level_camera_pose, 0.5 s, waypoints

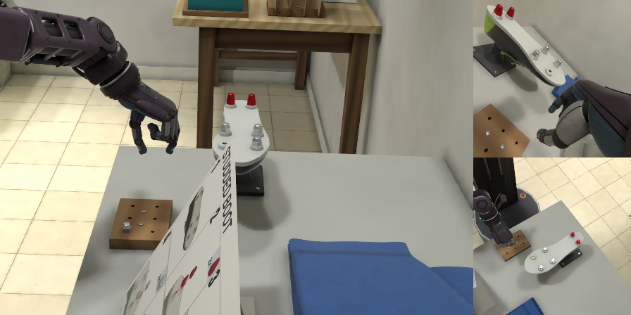R -107 532 1152, 1 100 0, 100 -1 9, 18, tips 13 18 104, 13 60 106, 6 37 62, -8 34 55, -18 33 50. Base. Camera 1499, 2 43 90, 100 -4 0
R473633538501600500600499509018t500500500i500500500m500500500r500500500l500500500 B500500500

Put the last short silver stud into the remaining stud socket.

R461660534500600500588500547018
